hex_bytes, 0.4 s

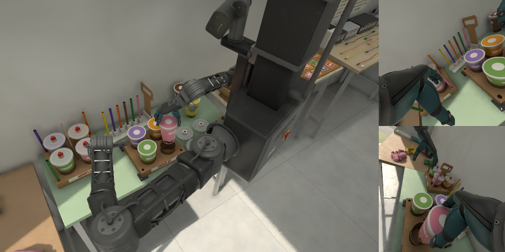R -44 920 845, 0 100 -3, -100 0 3, 82, tips 15 0 125, 22 99 126, 5 96 126, -13 93 121. L -296 928 657, 0 100 0, 48 0 -88, 89, tips 14 5 124, 24 -98 126, 6 -99 125, -10 -40 66. Base. Camera 1151, 4 74 67, 100 -6 0

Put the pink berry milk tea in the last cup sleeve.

8908268898008008004D480080080080080080080080080080A7D6801800800800800800800135800800800800800800800800800800800800800800800
